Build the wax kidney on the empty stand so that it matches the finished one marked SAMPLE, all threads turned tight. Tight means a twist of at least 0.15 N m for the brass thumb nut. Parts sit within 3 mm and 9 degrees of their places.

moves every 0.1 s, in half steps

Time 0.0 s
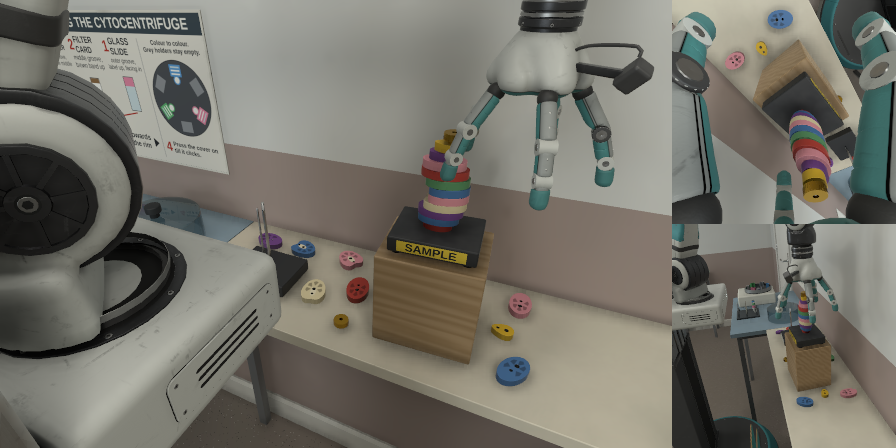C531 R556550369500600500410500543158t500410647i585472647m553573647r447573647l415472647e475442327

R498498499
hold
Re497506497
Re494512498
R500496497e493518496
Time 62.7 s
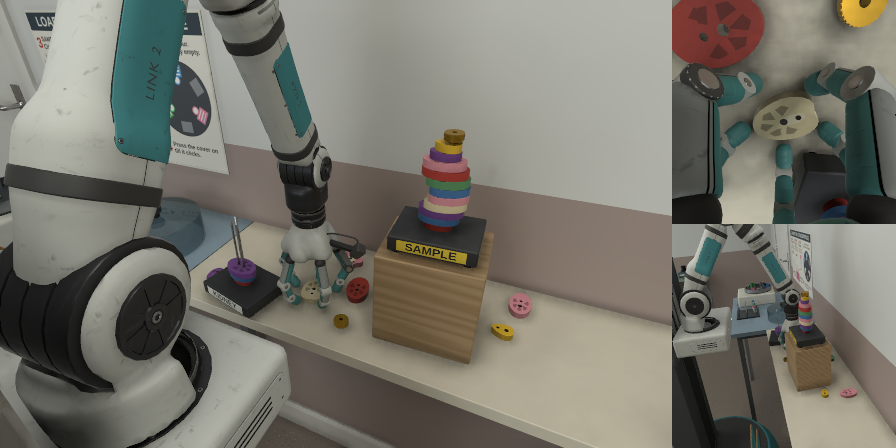C531 R487628405500600500400500491068t500458647i540487647m525534647r475534647l460487647e467478355

Rt500506500i494502500m497495500r503495500l505502500
Rt500506500m497495500r503495500
Rt500506500i494502500m497495500r503495500l505502500
Rt500506500i494502500m496495500r504496500l505502500
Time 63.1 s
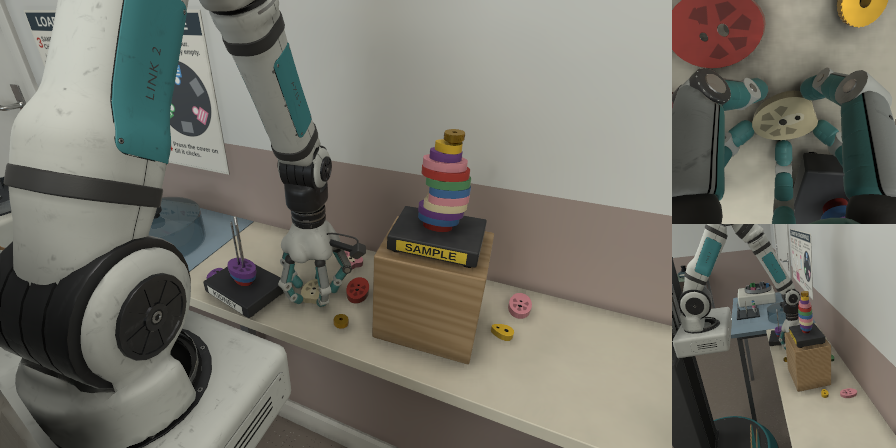C531 R487628405500600500400500491056t500465647i535489647m522530647r478529647l464488647e467478355

Rt500506500i499500500m499500500r504496500l501500500
R500500497t500506499i500500499m500500499r504495499l500500499
R500500497t500506500r503495500
Rt500505500r503495500
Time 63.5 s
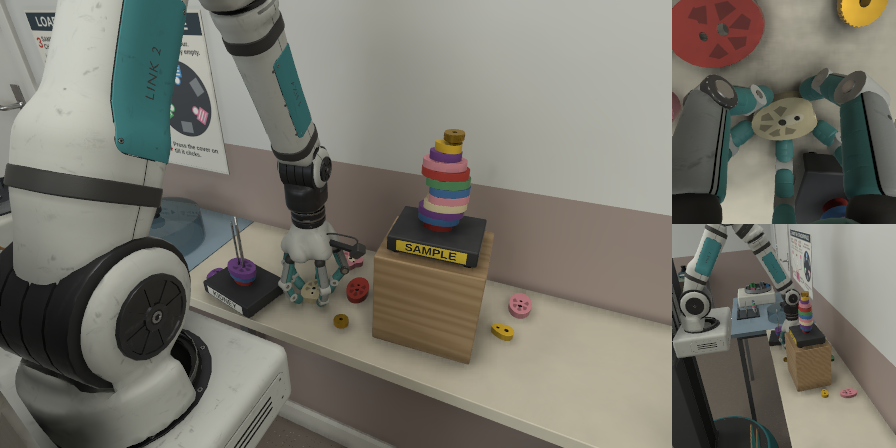C531 R487628405500600500400500491048t500471647i534489647m521530647r482525647l464488647e467478355

Rt500504498i491503497m495492497r504495497l508503498
Rt500508495i484506494m490486494r508489493l515505495
Rt500513493i479507491m487482491r511484490l520506492
R501488498i481507492m488483492l519506493
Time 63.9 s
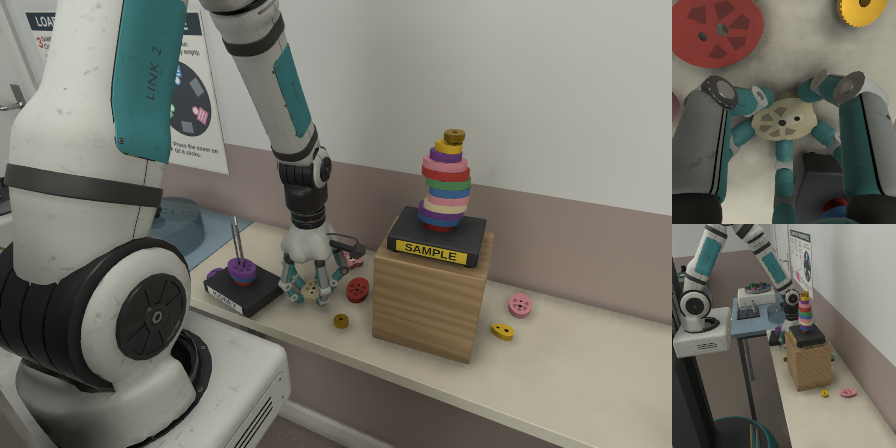C531 R487628405500600500400500491045t500473646i532489646m520528646r483524646l466488646e467478355

R501470498r510485492
R500460497m489484493
R500462497
R500474497
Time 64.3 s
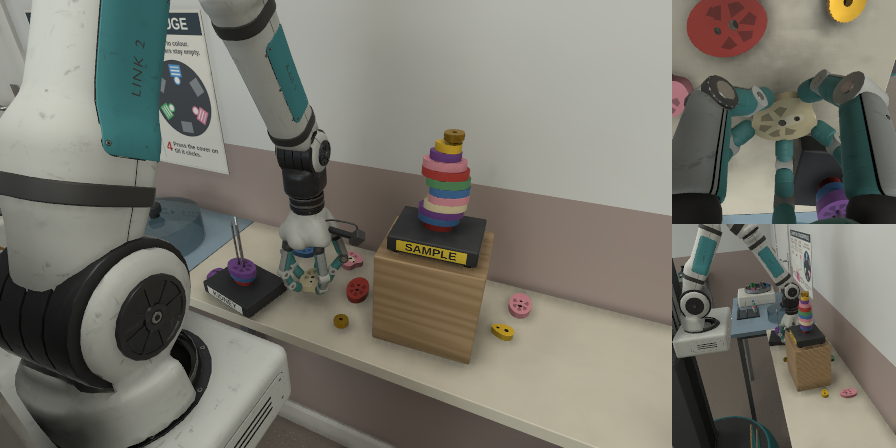C531 R487621405500600500400500491045t500473646i532489646m520528646r483524646l466488646e465475350

hold
hold
hold
R501498498
R501494498
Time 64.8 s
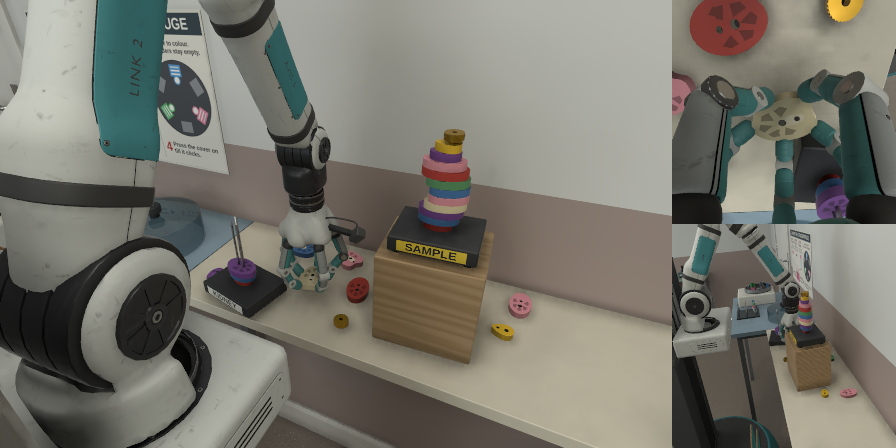C531 R487620405500600500400500491045t500473646i532489646m520528646r483524646l466488646e465475349

R500482497502502501500
R500464497502510501500
R496448499500528500500
R490438499500548500500
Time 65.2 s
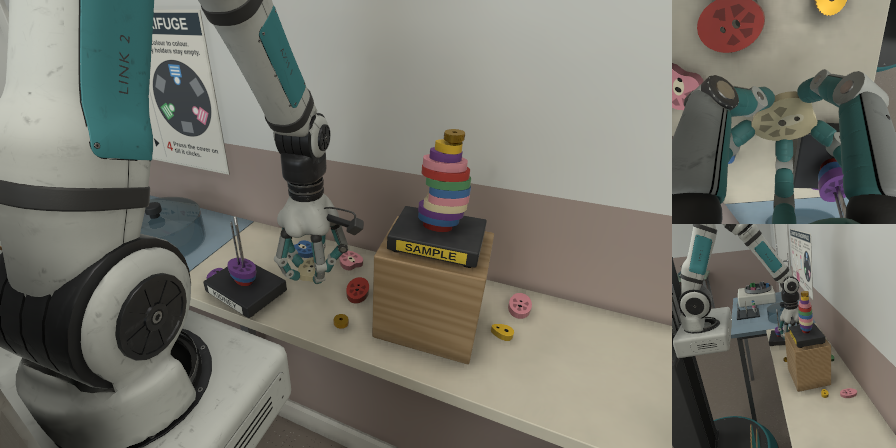C531 R486615405500600500400500497045t500473646i532489646m520528646r483524646l466488646e463472343

R486434498500566500500
R481436497500576500500
R477438499500580500500i482508493l518507493
R474438499500582500500
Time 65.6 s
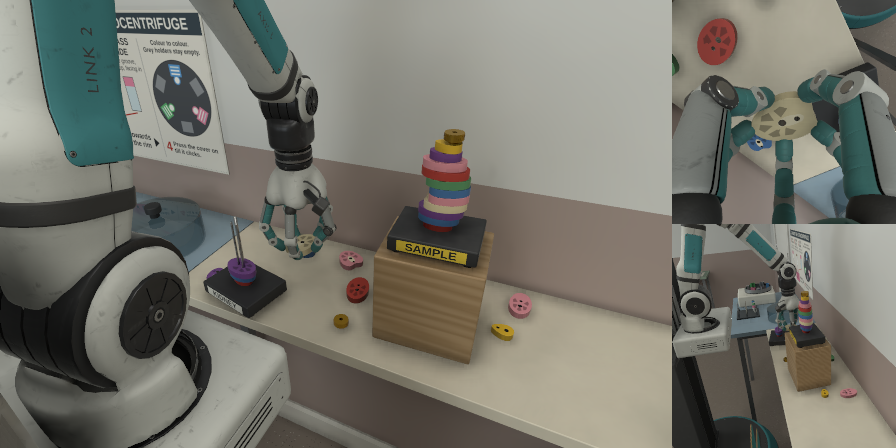C531 R482599405501600500415500552045t500473646i532489646m520528646r483524646l466488646e457469333

R469440497499580502500
R463442495499578502500
R453446494500578500500
R447450495500576500500
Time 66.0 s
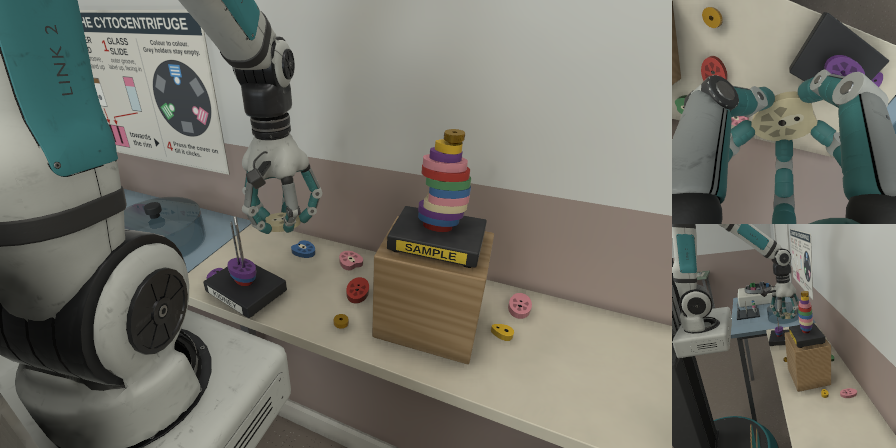C531 R474587404501600500458500591045t500473646i532489646m520528646r483524646l465489646e453467322

R444454495499572502500
R444458498500570503500
R446466502500566503500
R451476503499560502500
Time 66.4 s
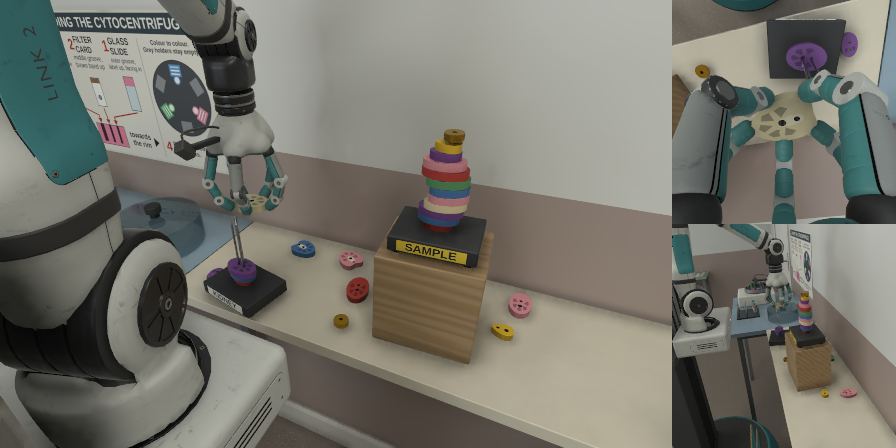C531 R463579404500600500503500600045t500473646i532489646m520528646r483524646l465489646e452467315

R461492503499548502500
R471506504500536500500
R485516503500522500500m490483492r510485491l518508493
R494520500502510501500
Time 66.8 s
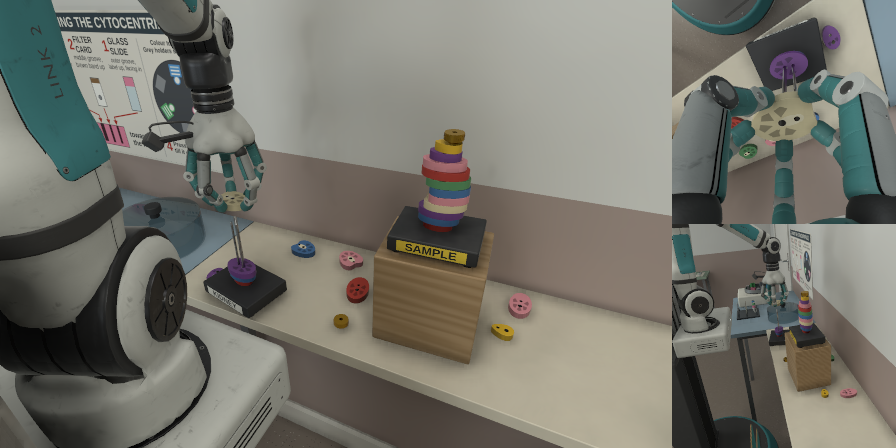C531 R454578405500600499535501594045t500473646i532489646m520528646r483524646l465489646e452467317

R500512497
hold
hold
hold
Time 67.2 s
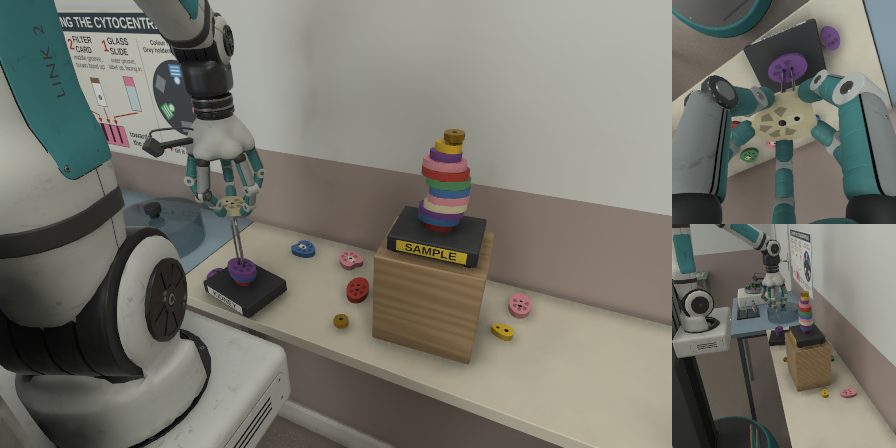C531 R454581405500600500538500593045t500473646i532489646m520528646r483524646l465489646e452467317

R503508500499500502500
R503516500499502502500
R503516500
R501512498
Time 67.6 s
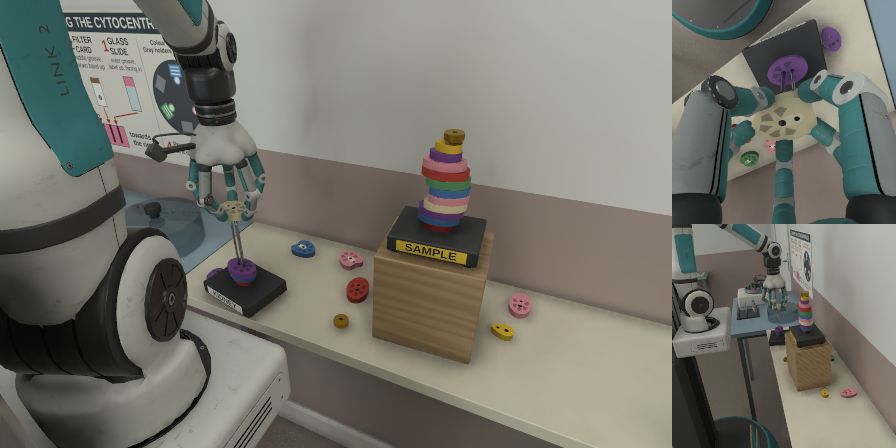C531 R454583405499600499538501592045t500473646i532489646m520528646r483524646l465489646e452467319

R501510498
R501510498
R501512498
R501514498
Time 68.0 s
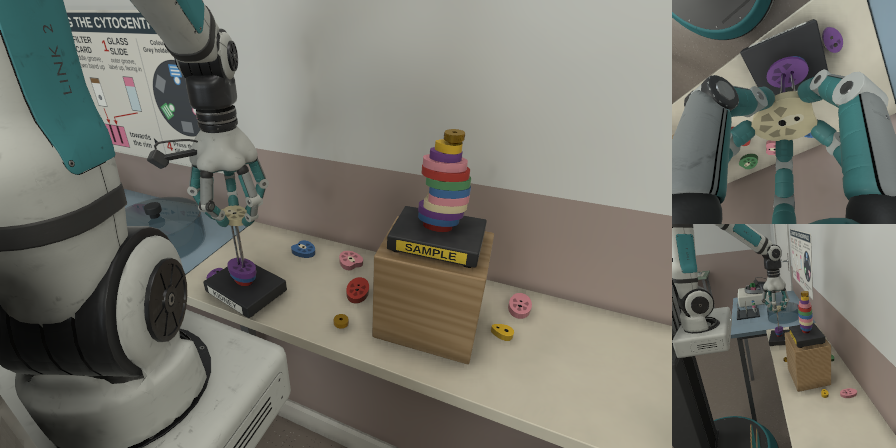C531 R454586405499600499538501592045t500473646i532489646m520528646r483524646l465489646e452467321

R501516498
R503516497
R503510497
Ri483509492m490484493l518507493
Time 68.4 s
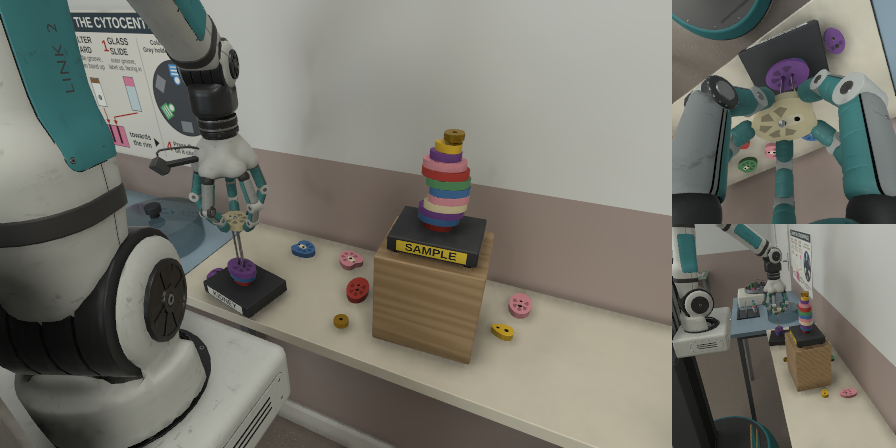C531 R454588406499600499538501592044t500473646i532489646m520528646r483524646l466489646e452467323

hold
hold
R501502496
R501498496499500502500
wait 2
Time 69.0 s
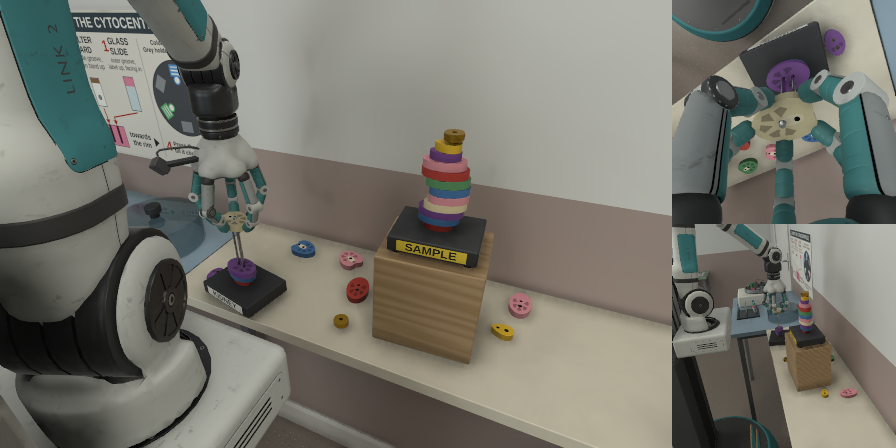C531 R454588405499600499538502592045t500473646i532489646m520528646r483524646l466489646e452467323

R503498497
hold
R503500500
R502500501
R500500500
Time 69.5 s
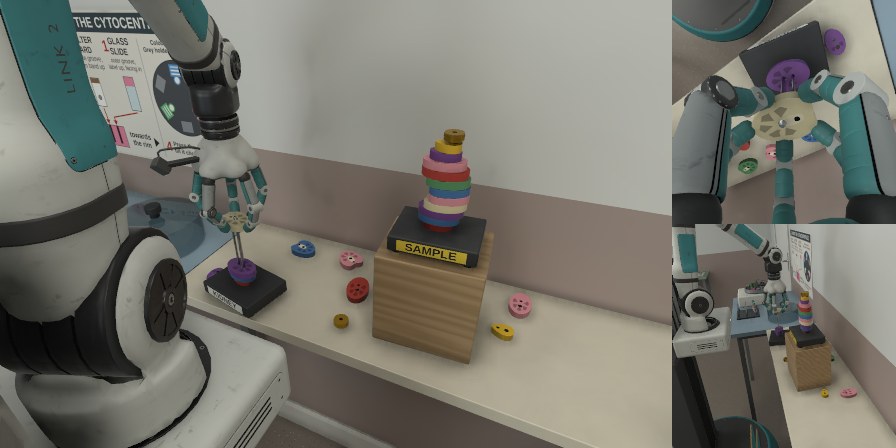C531 R454588405499600499538502592045t500473646i532489646m520528646r483524646l466489646e452467323

R498500499
R500502497
R503504497
hold
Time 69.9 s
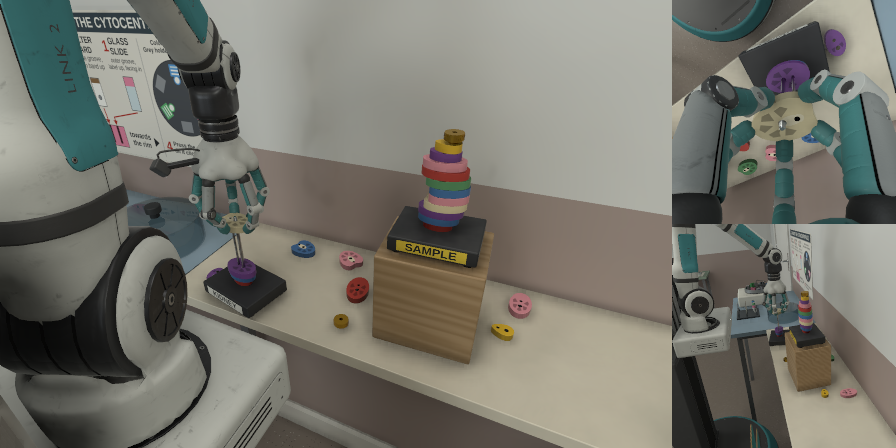C531 R454589405499600499538502592045t500473646i532489646m520528646r483524646l466489646e452467323

hold
hold
R501514498
R501530498
R501552498
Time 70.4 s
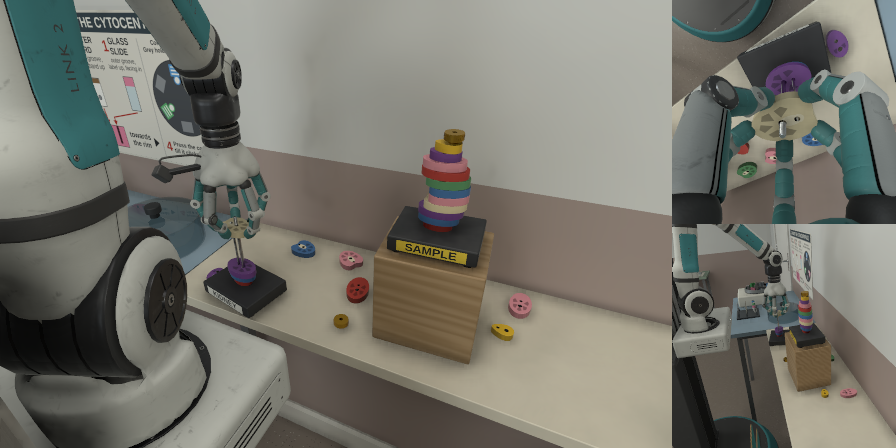C531 R454593405499600498538502592045t500473646i532489646m520528646r483524646l466489646e452467326

R501566498
R503566497
R503556497
R501538498
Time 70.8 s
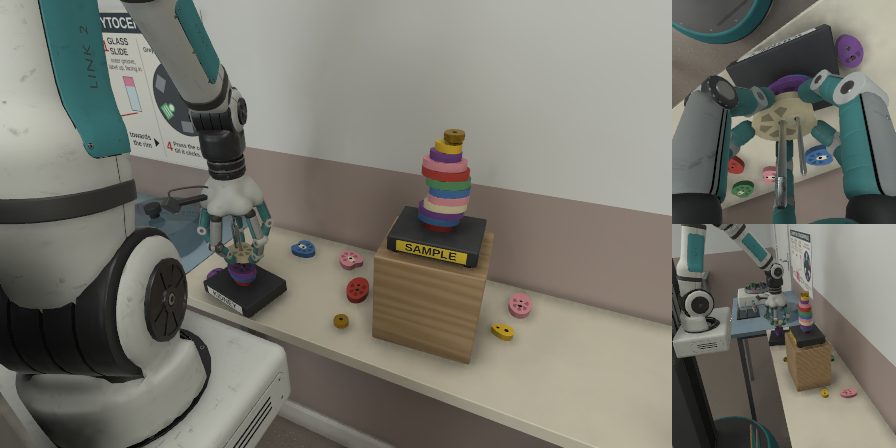C531 R454605405499600498538502592045t500473646i532489646m520528646r483524646l466489646e452469337

R501524498
R501510498
hold
hold
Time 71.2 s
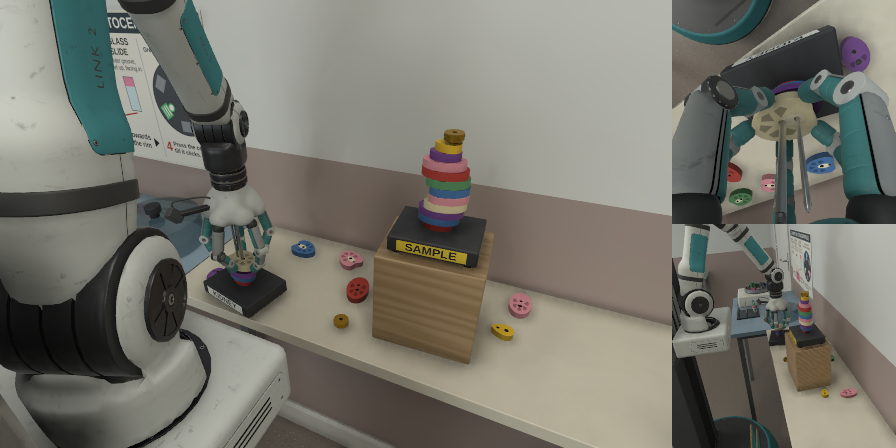C531 R454610405499600499538502592045t500473646i532489646m520528646r483524646l466489646e453470339

Rt500509496i487507495m492488495r507488494l513505496
Rt500503499i495503499m497496499r502496499l505502499
Rt500499500i501500500m501500500r500501500l499500500
hold
Rt500499500m501500500r500500499
R501496498i501500500m500501500r499500500l499500500
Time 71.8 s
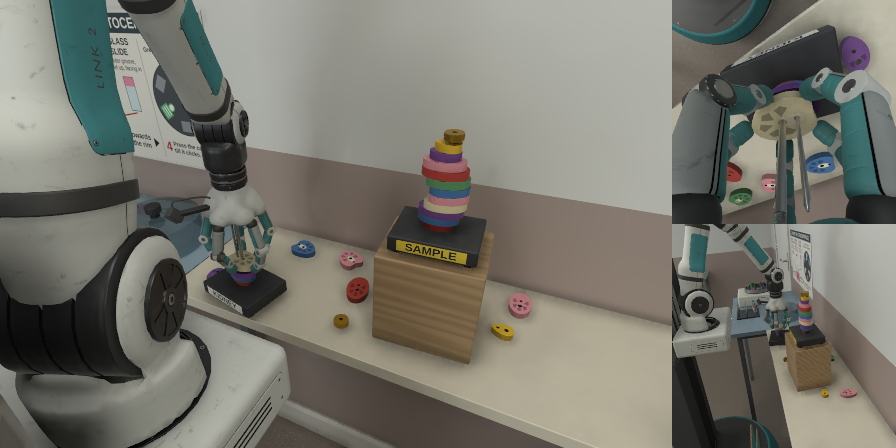C531 R454610405499600499538502592049t500471646i534488647m522530647r482526646l464488646e453470339

R500480497t500497500i502500500m501502500r498502500l498499500
R500456497t500491500i507498500m504506500r495506500l493498500
R503426497t500489500i507498500m505506500r494507500l492498500
R503404497i505499500m503504500l495498500
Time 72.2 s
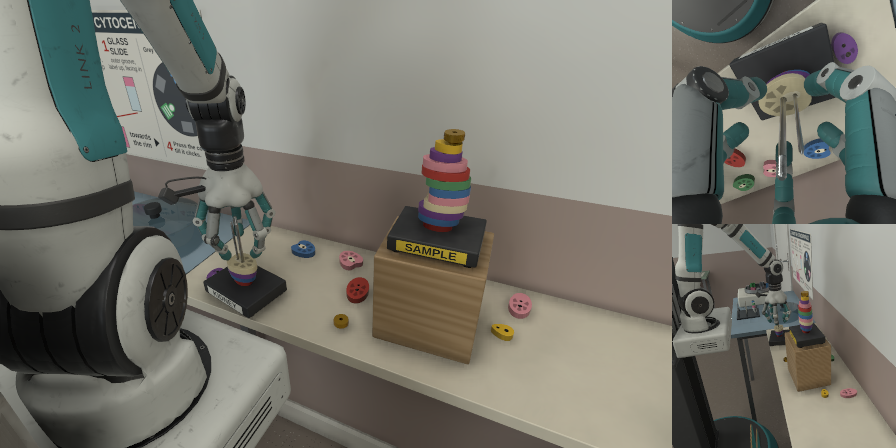C531 R454598405499600499538502592064t500461647i540487647m525535647r477531646l457486646e452468332

R501402498i501500500m501500500l499499500
R500416497500500500500i499501500m499498500l501500500
R501440498l502501500
R501464498r500501500l503501500
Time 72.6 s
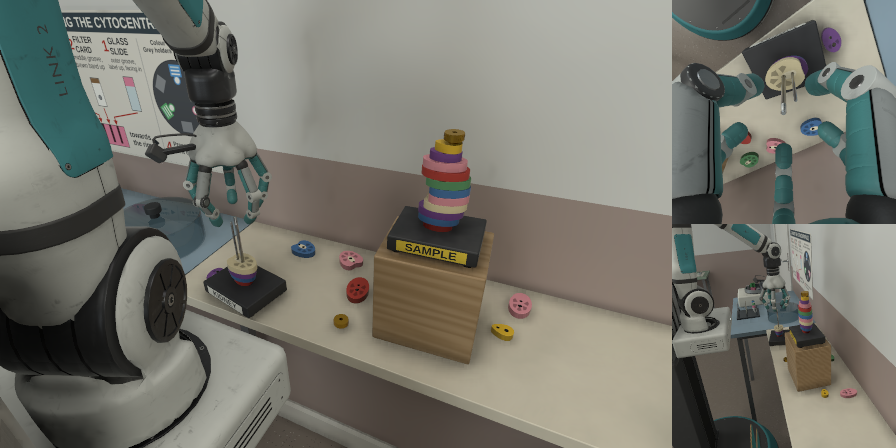C531 R454583405499600499538501592067t500459646i540487647m525534647r476533646l457486646e452467319

R503482500l503501500
R501494498
hold
R501500498
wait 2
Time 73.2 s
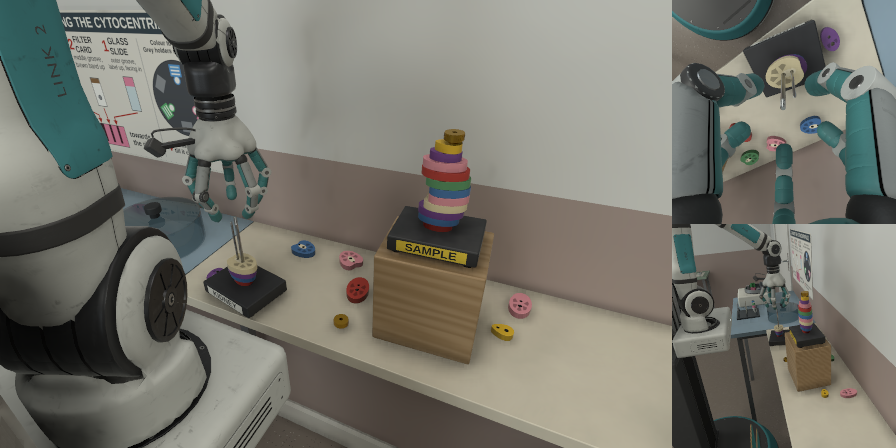C531 R454581405499600499538501592067t500459646i540487647m525534647r476534646l460487646e452467318

hold
R501500498
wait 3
R514492509500498500500t500496500i503499500m502503500r498503500l497499500
R526484522500494500500t500493500i506498500m504505500r496505500l494498500
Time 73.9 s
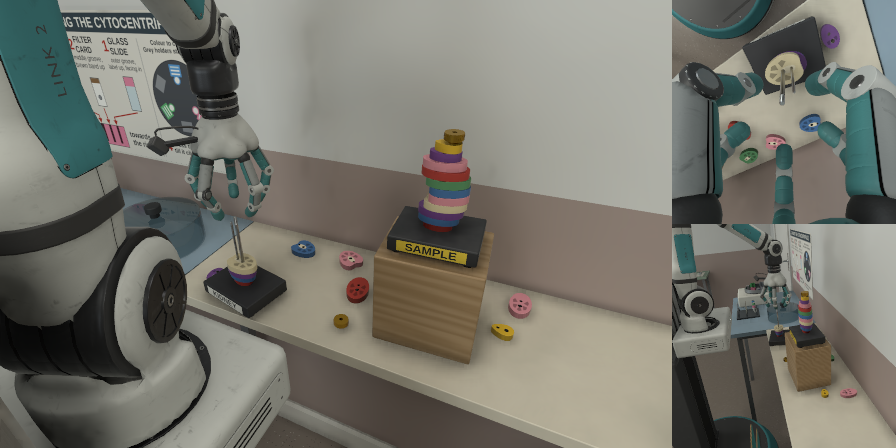C531 R456580407499600499537501593070t500457647i541487647m526535647r475535646l459487646e452467319

R544484534500484500500
R560490540501472498500
R573508540501460498500
R577528536501450498500
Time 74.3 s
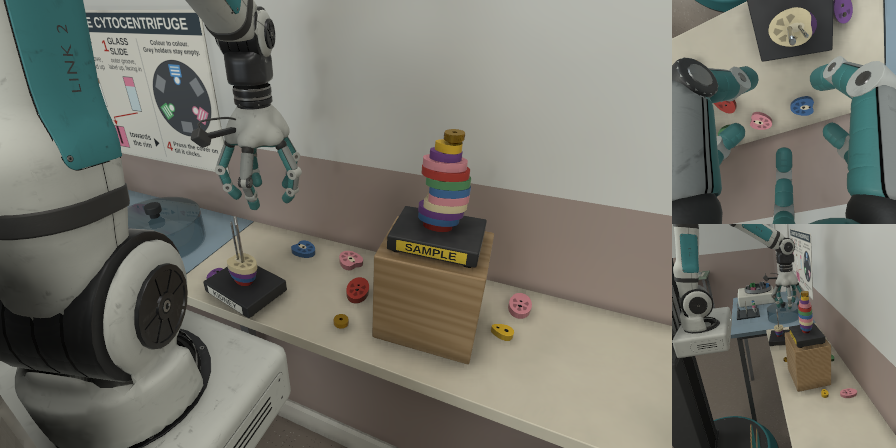C531 R467579414499600499519501598079t500452647i546485647m528539647r472538646l454485646e453468327

R578548531501446498500
R576560525501446498500
R571566518503444497500
R568568515503444497500
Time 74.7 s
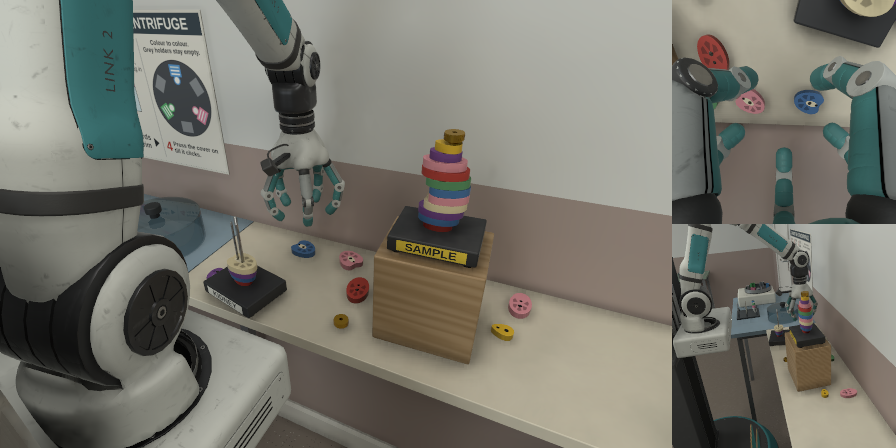C531 R485594421500600499473501596080t500452647i546485647m528539647r472538646l454485646e459471341

R568568515503444497500
R567564517501444498500
R561556517501452498500
R551550517504462498500
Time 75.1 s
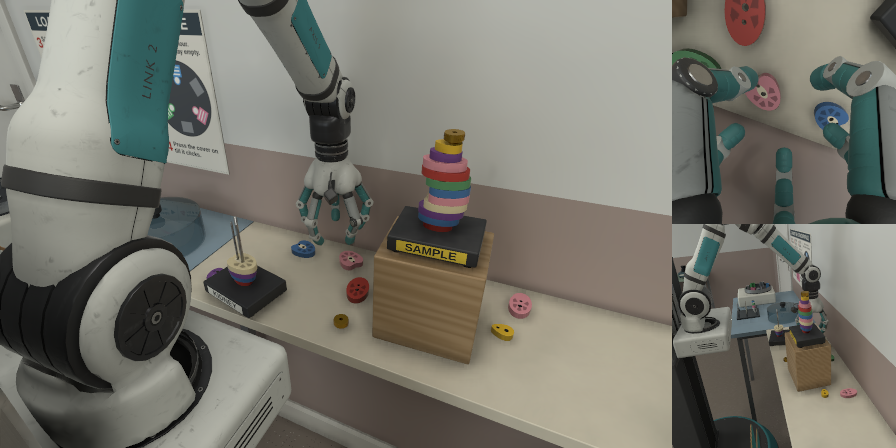C531 R499607425501600500439500579080t500452647i546485647m528539647r472538646l454485646e467477353

R537548512504474498500
R525544508501482498500
R512534505
R506524502
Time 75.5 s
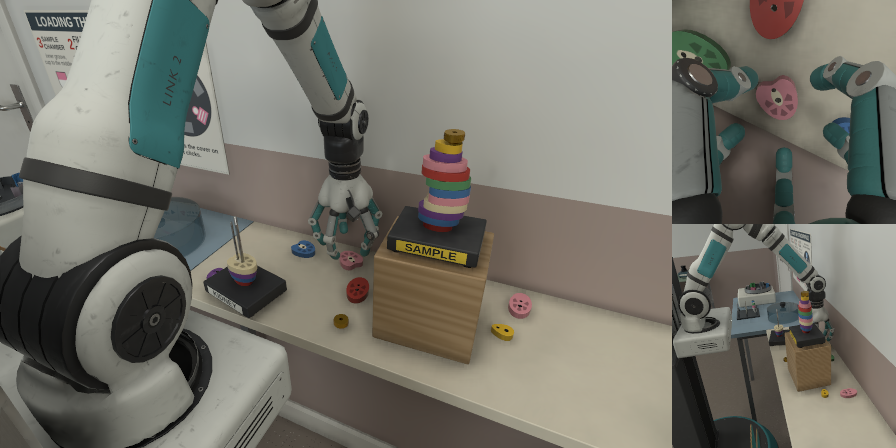C531 R503616428501600501431500572080t500452647i546485647m528539647r472538646l454485646e472482360

R501512498
R500502497500498500500
R500498497
hold
R501500498
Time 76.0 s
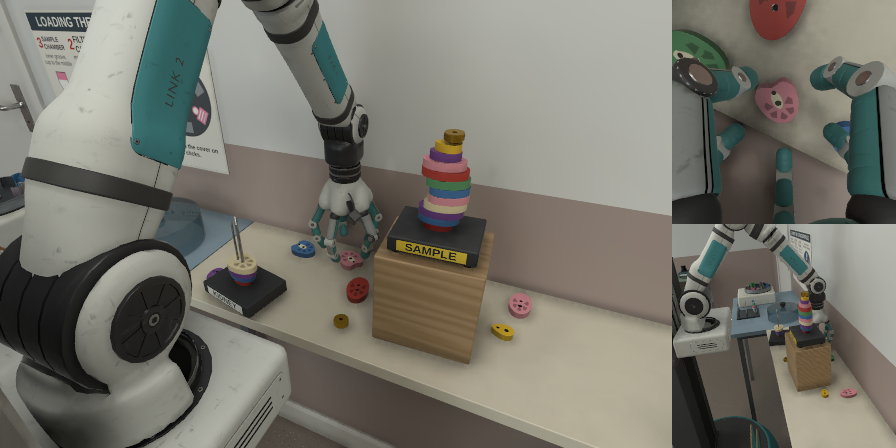C531 R503617427501600501430500571080t500452647i546485647m528539647r472538646l454485646e473483361

R501510498
R500524497
R500536497
R501540496
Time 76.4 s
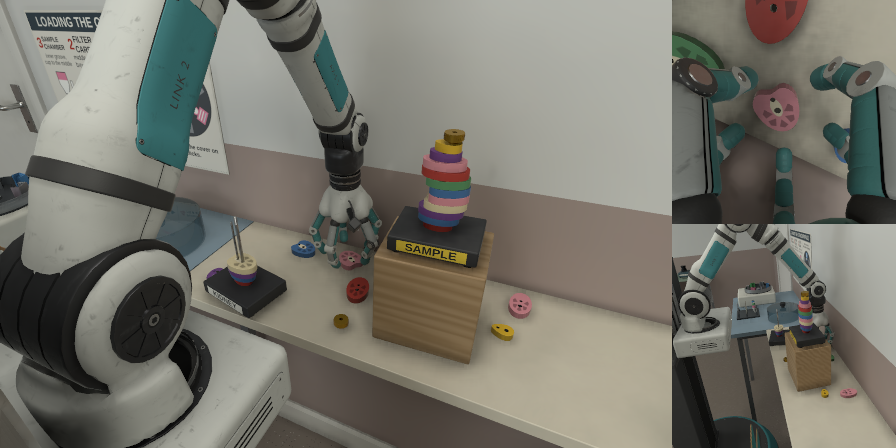C531 R503622427501600501430500571080t500452647i546485647m528539647r472538646l454485646e474485364

R500532497
R500522497
hold
hold
